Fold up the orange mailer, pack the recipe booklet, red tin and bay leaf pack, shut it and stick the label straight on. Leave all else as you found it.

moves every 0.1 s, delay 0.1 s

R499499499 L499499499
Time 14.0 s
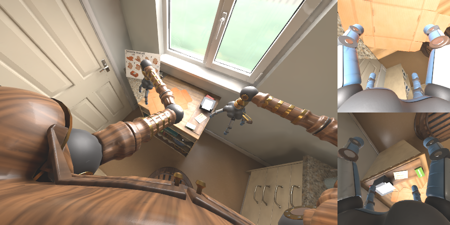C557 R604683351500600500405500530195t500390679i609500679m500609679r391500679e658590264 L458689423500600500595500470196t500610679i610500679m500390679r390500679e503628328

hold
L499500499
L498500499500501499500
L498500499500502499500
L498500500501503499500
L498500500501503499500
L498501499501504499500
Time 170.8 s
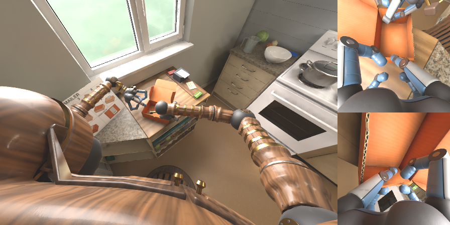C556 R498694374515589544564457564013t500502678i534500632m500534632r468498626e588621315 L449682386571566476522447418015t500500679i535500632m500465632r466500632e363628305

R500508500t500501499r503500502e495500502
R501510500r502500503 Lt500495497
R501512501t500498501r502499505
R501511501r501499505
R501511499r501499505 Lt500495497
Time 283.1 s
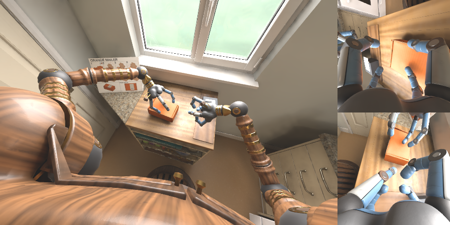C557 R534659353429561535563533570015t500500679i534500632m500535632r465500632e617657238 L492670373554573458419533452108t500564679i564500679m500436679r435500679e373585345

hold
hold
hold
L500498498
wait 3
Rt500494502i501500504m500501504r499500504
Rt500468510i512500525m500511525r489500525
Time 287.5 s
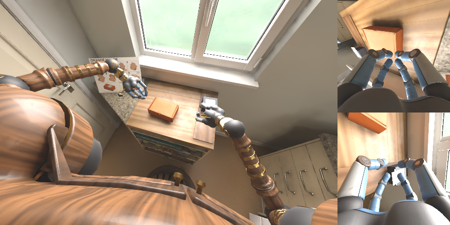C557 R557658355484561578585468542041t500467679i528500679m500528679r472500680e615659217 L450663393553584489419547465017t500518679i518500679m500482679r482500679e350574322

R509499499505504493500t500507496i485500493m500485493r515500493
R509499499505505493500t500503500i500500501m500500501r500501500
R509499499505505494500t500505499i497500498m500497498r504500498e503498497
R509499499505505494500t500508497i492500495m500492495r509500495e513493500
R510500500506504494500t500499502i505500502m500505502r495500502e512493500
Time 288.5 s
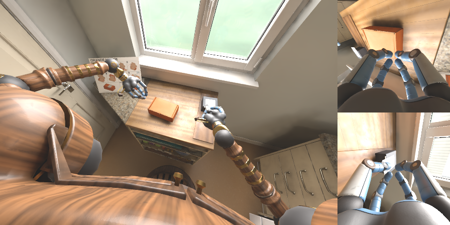C557 R568660357510545589579442520024t500476678i520500676m500520676r480500676e622654214 L450663393553584489419547465016t500518679i518500679m500482679r482500679e350574322

R512517503504503496500e512492502
R512518503503502497500r498500501e511493503
R511517504502502497500e503498500
R510516504502502498500e497501498
R507515504502501499500
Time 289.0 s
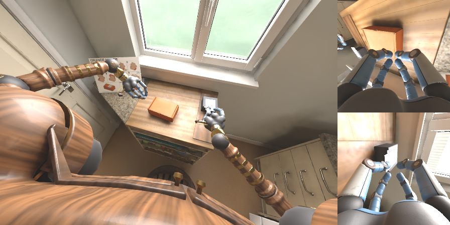C557 R575669360518539590575436513031t500475679i525500678m500525678r474500679e625652213 L450663393553584489419547465016t500518679i518500679m500482679r482500679e350574322

R507515504501501499500
R506513505
R504512506
R503511506
R502510505
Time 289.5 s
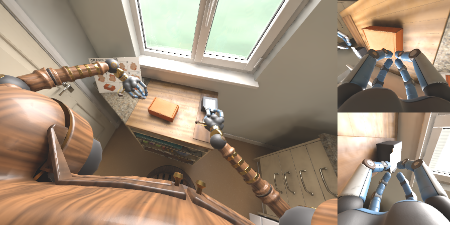C557 R577677363519538591575435511031t500475679i525500678m500525678r474500679e623654213 L450663393553584489419547465016t500518679i518500679m500482679r482500679e350574322

R502509504
R502508504
R502506502
R501502500
hold
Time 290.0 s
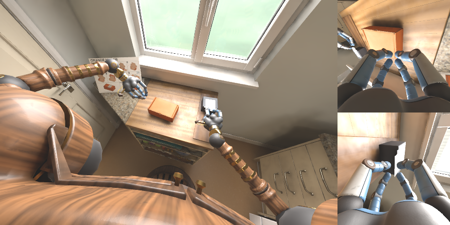C557 R578681366519538591575435511031t500475679i525500678m500525678r474500679e622655214 L450663393553584489419547465016t500518679i518500679m500482679r482500679e350574322

hold
R502500505t500505500i496500500m500496500r505500500
R503501512500500499500
R504501515i496500500
R503500513501500500500t500504498i495500498m500495498r506500497
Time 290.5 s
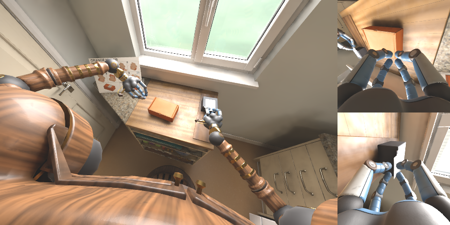C557 R579682370519538591574434512023t500479679i522500679m500522678r479500679e620656218 L450663393553584489419547465016t500518679i518500679m500482679r482500679e350574322

Rt500501500i499500500m500499500r501500500
R501499500t500499500
hold
hold
Rt500503500i498500500m500498500r503500500
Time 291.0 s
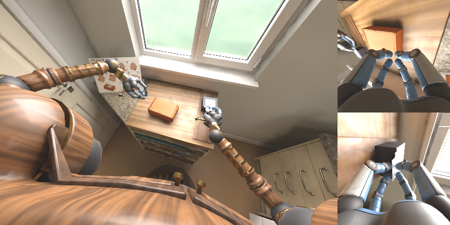C557 R580682372520537591574434511022t500479679i521500678m500521678r479500679e620656219 L450663393553584489419547465016t500518679i518500679m500482679r482500679e350574322

Rt500505500i496500500m500496500r505500500
Rr505500500
Rt500505500i496500500m500496500r506500499
Rt500505500i496500500m500496500r506500499
Ri496500500m500496500r505500500
Rt500505500i495500500m500495500r505500500
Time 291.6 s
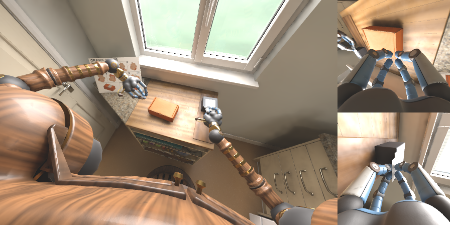C557 R580682372520537591574434511009t500487679i516500679m500516679r487500679e620656219 L450663393553584489419547465016t500518679i518500679m500482679r482500679e350574322

Rt500505500i500500499m500498500r505500500
Rt500500499i500500499m499500499r507500499
Rt500503497i495499497m499495497r506499496
Rt500504497i493499498m499494497r507499496
hold
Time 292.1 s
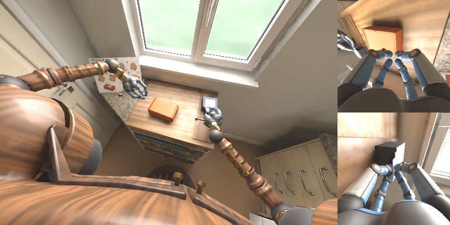C557 R580682372520537591574434511007t500488679i515501679m501514679r489500680e620656219 L450663393553584489419547465016t500518679i518500679m500482679r482500679e350574322

R500499499
R500494499
R501488500
R501481501m500496498
R501477502
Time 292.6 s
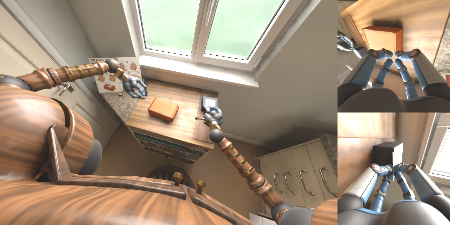C557 R580678373520537591575434511004t500489679i512500679m500513678r489500680e620656220 L450663393553584489419547465016t500518679i518500679m500482679r482500679e350574322

R501473503
R500470502i496500497e505497514
R491468498501501500500i496500498e499501514
R480471492501502500500
R467482484502503499500
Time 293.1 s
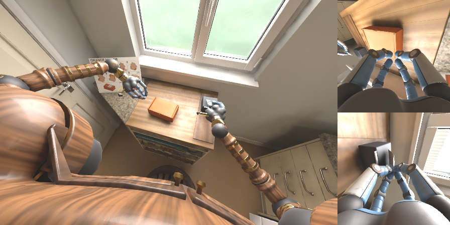C557 R577663373520537591575434510004t500489679i512500679m500513678r489500680e620656225 L449663393553584489419547465016t500518679i518500679m500482679r482500679e349574322

R457492478503503499500
R453496475504504499500
R453497475503504499500
R452498475503504499500i497501498m499496498
R452498476503504499500
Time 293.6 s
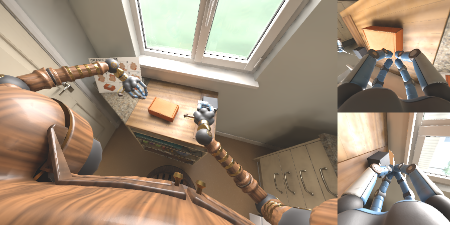C557 R554659362526532591574433503004t500489679i512500679m500513678r489500680e605665227 L450663393553584489419547465016t500518679i518500679m500482679r482500679e350574322

R451499478503504499500
R449500482503503499500i496499498
R447502490503503500500
R448505498503504500500
R449508507503504499500
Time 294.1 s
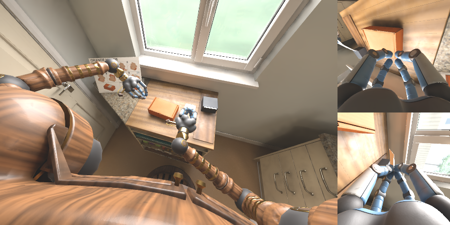C557 R526659354532527591573432494004t500489679i512500678m500513678r489500680e580673232 L450663393553584489419547465016t500518679i518500679m500482679r482500679e350574322

R451510514502503499500i496500498
R456510519502502499500
R461511521502501499500
R463512521502501500500e436496491
R463512522502501500500e432491490
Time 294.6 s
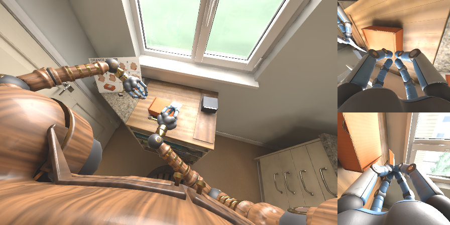C557 R502664364539523589571430487004t500489679i512500678m500513678r489500680e544674230 L450663393553584489419547465016t500518679i518500679m500482679r482500679e351574322

R466511518502501500500e439488492
R475507515e454488497
R485504509501499500500
R496501504501499500500
R502500500
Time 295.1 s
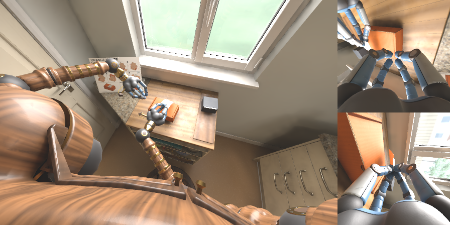C557 R488669372541521589570430484004t500489679i512500678m500513678r489500680e523669228 L451663393553584489419547465016t500518679i518500679m500482679r482500679e351574322

hold
hold
hold
R501507498 L511500499
R503515496499499501500 L524502500498500501500
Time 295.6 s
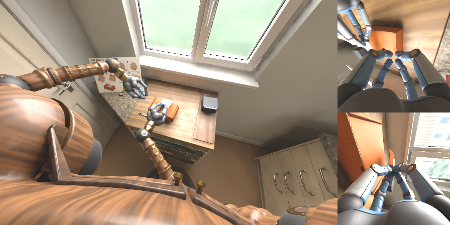C557 R488669372540521589570431484004t500489679i512501678m500513678r489500680e524670228 L451663393553584489419547465016t500518679i518500679m500482679r482500679e351574323

R503518497497499502500 L537503500497500502500e520499528
R502516498496499502500 L545503501496500502500e526500533
R501509499497500501500 L549503501496500502500e530501535
L550504501496500502500e533503535
L550505500496500502500e535503534
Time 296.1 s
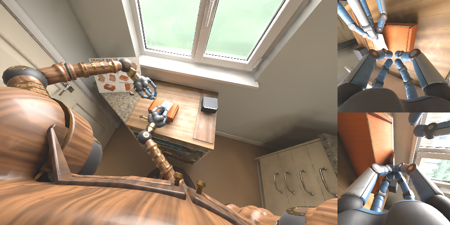C557 R489677372539526588572431488004t500489679i512501678m500513678r489500680e526670228 L472665393550585483417542463016t500518679i518500679m500482679r482500679e365574340

R501499498 L548505499496500502500e536506531
L541509495e528508522
L532513491499499500500e521509515
L524515489
L519515490
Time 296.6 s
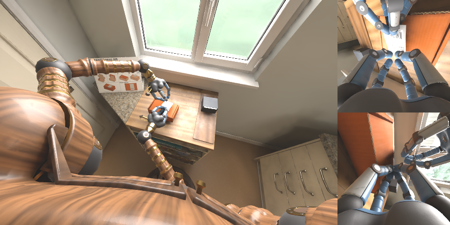C557 R489677371539526588572431488004t500489679i512501678m500513678r489500680e526670227 L494671391548585478416537460016t500518679i518500679m500482679r482500679e379577351

L512516493
L505516497
L501515499
L500512499e504508501
L500507499
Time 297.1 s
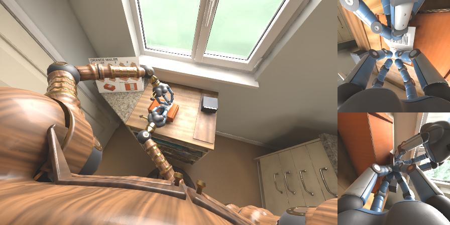C557 R489677371539526588572431488004t500489679i512501678m500513678r489500680e526670228 L498679389549584478417538460013t500515677i518500679m500482679r484499678e382583352

Lt500504502
Lt500506503r497502502
R500499499m500496498 Lt500507503r496503502
Lt500508504
Lt500509505r495503503
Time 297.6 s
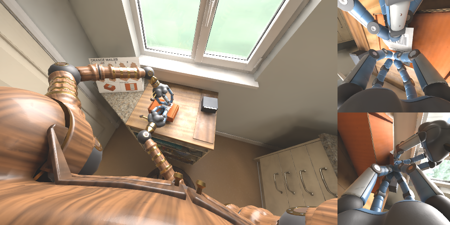C556 R489677372539526588572432488004t500489679i512501679m500513678r489500680e526670228 L498680390549585479417538460012t500513676i518500679m500482679r485498677e382583353

Ri497500498m500497498r504500497 Lt500509505r494504503
R500498499t500501499i499500499m500499499r501500499 Lt500510505
R501497499t500499500i501500500m500501500r499500500 Lt500511505r493504503
R501496499t500498500i501500500m500501500r499500500 Lt500512506r492504504
R500497497t500496500i503500500m500503500r495500500 Lt500512506
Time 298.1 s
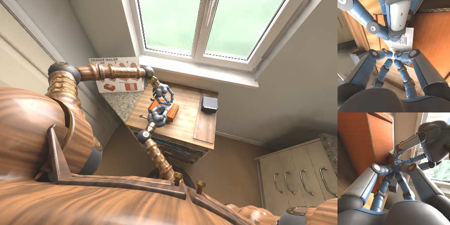C556 R489677372539526588572431488006t500488679i513501679m500514678r488500680e525670228 L498680390549585479417538460013t500514677i518500679m500482679r485499677e382583353

R496497490t500491500i509499500m500509500r489501499 Lt500513506r491504504
R492497481t500490500m500508500r488501499 Lt500513506r491503504
R489495474t500491500i506499501m500505501r487504500 Lt500513506
R489494470t500498498m500502501r491503500 Lt500513506r490501504
R496491468t500504496r497501500e523506499 Lr492500504
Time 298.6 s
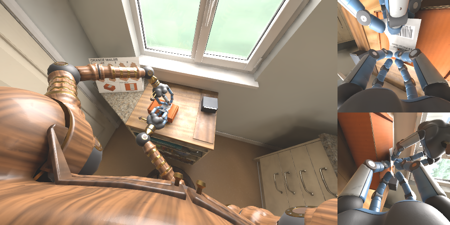C557 R487676365540525588572431488031t500471682i522500679m500521679r476500678e529671226 L498679390549585478417537460016t500517678i518500679m500482679r483502678e382582353

R509487468t500505498r502500501 L501505499t500512506r492499504
R525485474r504499501 L501499499
R533484478499501501500t500503501 L501490499r492499504
R541483484497501501500 L500482497
R546482489495501502500e550499520 L498477492t500505502r502499499e493485498
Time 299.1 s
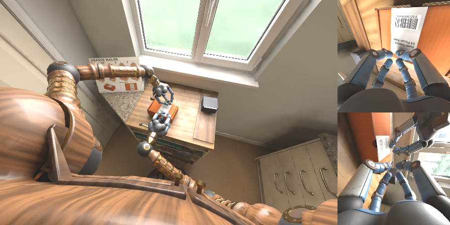C557 R496669350538527589573432489024t500478679i522500679m500522679r477500679e556675233 L498676390549585479417538460025t500527683i518500679m500482679r476501682e381580352

R548483492494502502500e546496517 L492484480t500493497r506499497e487486493
R547485493494502502500e541495513 L488497471t500490495e483494488
R538488495495501502500e531496508 L491510477t500490495
R528492497e520497503 L496518489r502500499
R515496499498501501500e507498501 L500520497
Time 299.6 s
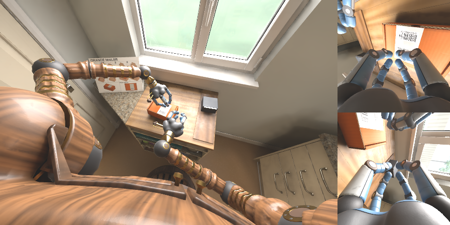C556 R518661347537536586575434495023t500479679i522500679m500522679r478500679e578672240 L494674380549585479417538460017t500519679i518500679m500482679r481500679e375578348

L501518499
R502499499500501500500 L500511499
L500503498
R501500498 L501495499t500505503r497502502
L501486499t500506503r496502502
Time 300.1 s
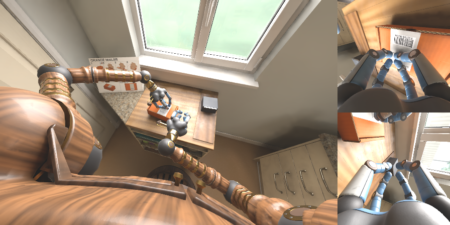C556 R521661347538537585575434495023t500479679i522500679m500522679r478500679e579672240 L494680380549585479417538460013t500514677i518500679m500482679r485499678e375580348

L500479497r498501501
L498477493t500501500e494484498
L493485482t500499500
L490497473r501500500
L492510479t500499500
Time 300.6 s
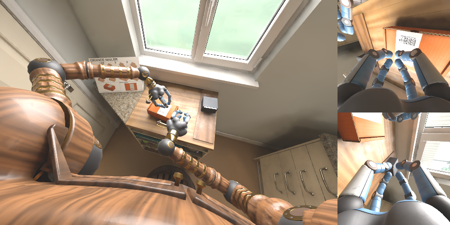C557 R520661347538537585575434495023t500479679i522500679m500522679r478500679e579672239 L491672375549585479417538460017t500519679i518500679m500482679r482500679e370574345

L496518490500501500500e500511498
L500521497e505513502
L501518500e506511503
L501510499e502506501
L500502498e502503501
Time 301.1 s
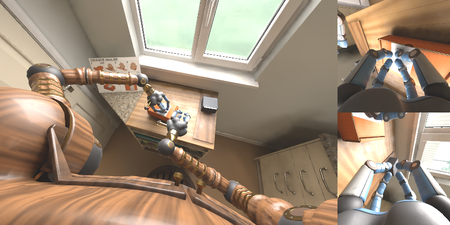C557 R521661347538537585575434495023t500479679i522500679m500522679r478500679e579672240 L490680372549585478416538460013t500514677i518500679m500482679r485499678e370579344

L501494498t500504502r497501501
L500484499t500505502r496501501
L497472502r498500500
L493466504t500501500e494481497
L482471512t500499500e489484492
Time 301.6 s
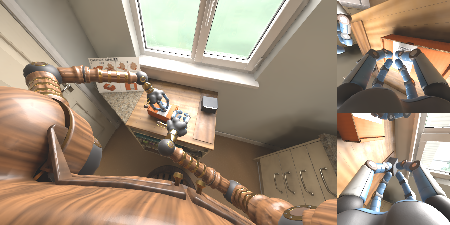C557 R521661347538537585575434495023t500479679i522500679m500522679r478500679e579672239 L489672372549585479416538460017t500519679i518500679m500482679r482500679e368573343

L472480520e488494489
L471487522e490500490
L476491517e493498493
L487495509e497499497
Le500501500
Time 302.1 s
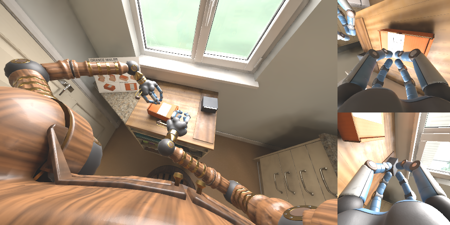C557 R521661347538537585575434495023t500479679i522500679m500522679r478500679e579672239 L476663382549585479416538460016t500518679i518500679m500482679r482500679e363570338

hold
hold
L506503492
L512508484
L518511477500501500500
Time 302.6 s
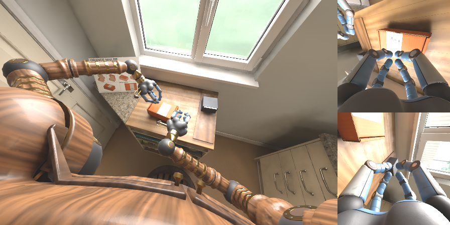C557 R521661347538537585575434495023t500479679i522500679m500522679r478500679e579672240 L477664380549585478416538460016t500518679i518500679m500482679r482500679e363571338

L521513473e508506507
L520516477e509506508
L516518482
L511518488
R500499499 L507517493
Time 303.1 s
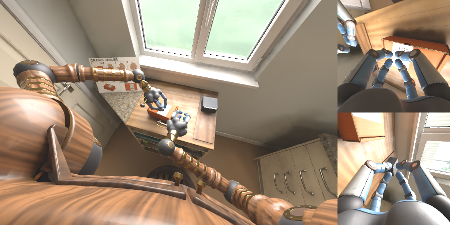C557 R521661347538537585575434495023t500479679i522500679m500522679r478500679e579672240 L486674369548585478416538461016t500518679i518500679m500482679r482500679e366575342

L504517497
L502515498
L501509499
L501502499
L501494499t500504502r499501501e502494503
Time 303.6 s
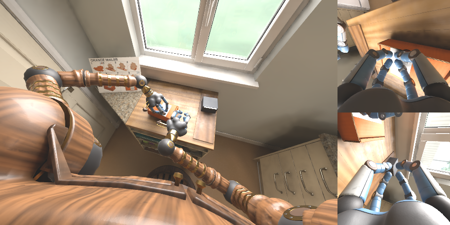C556 R521661347538537585575434495023t500479679i522500679m500522679r478500679e579672240 L488680369549585478416538461013t500515677i518500679m500482679r483499678e368580342

L501487500
L503481504
L506479511t500500499
L514486527t500499500e518498516
L520496540e527506522
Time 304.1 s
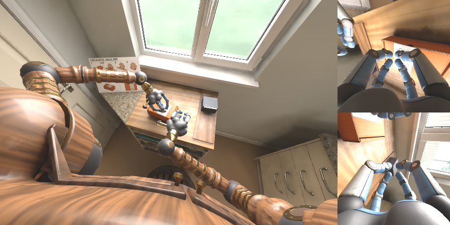C557 R521661347538537585575434495023t500479679i522500679m500522679r478500679e579672240 L490672373548585478416538461017t500518679i518500679m500482679r482500679e371575346

L517508533
L509516517
L503518505501500500500
L500516500
L500510498
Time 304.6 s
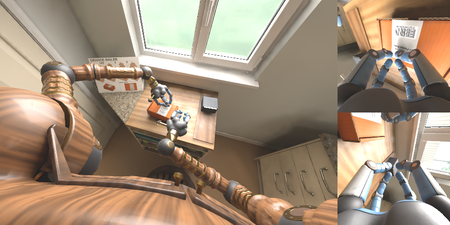C557 R520661347538537585575434495023t500479679i522500679m500522679r478500679e579672239 L495679385548585477416538462015t500517679i518500679m500482679r482500679e378582350

L501503498t500503501
L502495499t500505502e501494502
L501486499t500506503r497502502e500489502
L500477498t500503501r499501501e497487500
L500475496t500501500e497487500
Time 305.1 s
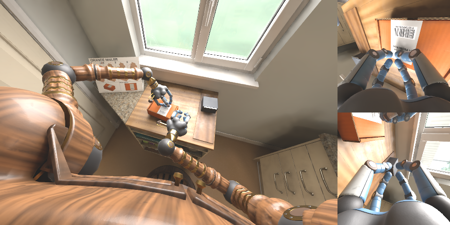C557 R521661347538537585575434495023t500479679i522500679m500522679r478500679e579672239 L495676385548585478416538461017t500519679i518500679m500482679r482500679e377578350

L500484496t500499499
L500494498
Lt500499500
hold
R501499498t500497500i502500500m500502500r498500500 L500498499t500503500i503500500m500497500r497500500
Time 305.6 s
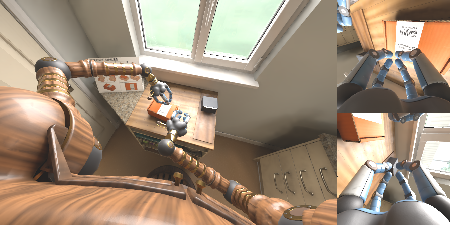C557 R521661347538537585575434495023t500479679i522500679m500522679r478500679e579672239 L495671384548585478416538461016t500518679i518500679m500482679r482500679e377576350

R501495492t500492500i508500500m500508500r493500500 L495491498t500509500i509500500m500492500r491500500
R500490485t500487500i513500500m500513500r487500500 L489482498t500514500i514500500m500486500r486500500
R500488481t500484500i516500500m500516500r484500500 L483475498t500517500i518500500m500483500r483500500
R500488480t500489500 L477471497t500514500i515500500m500485500r485500500e484485488
R501487481 L471472497e479484483
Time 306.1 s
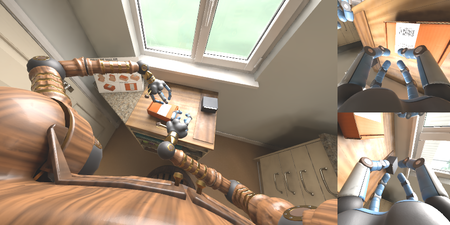C557 R520657341537537585576435496051t500464679i535500679m500535679r465500679e581671240 L489663384548585478416538461047t500534679i532500678m500468678r468500679e370570345

R501487481 L465476498e479486481
R500488480e496501498 L460479498e477490477
R500488480e494503498 L458481498e477492475
R500489482e494503499 L459483497e479494476
R501489485 L463483497e481494478
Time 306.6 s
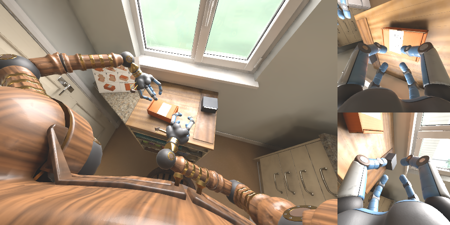C557 R520650331537537585575435496059t500461679i539500679m500539679r460500679e581671240 L468651384548585478416538461059t500540679i539500679m500461678r461500679e357563332

R501494490 L471487497e488495484
L479491498e492496489
L490495499
L498498499
hold
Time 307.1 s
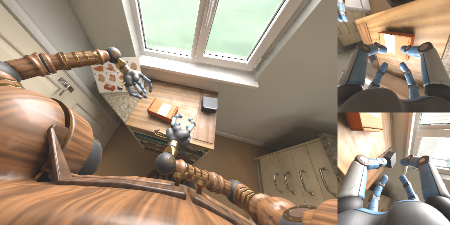C557 R520649328538537585575434495059t500461679i539500679m500539679r460500679e581671241 L456646383548585478416538462059t500540679i539500679m500461678r460500679e352561326

hold
hold
hold
hold
hold
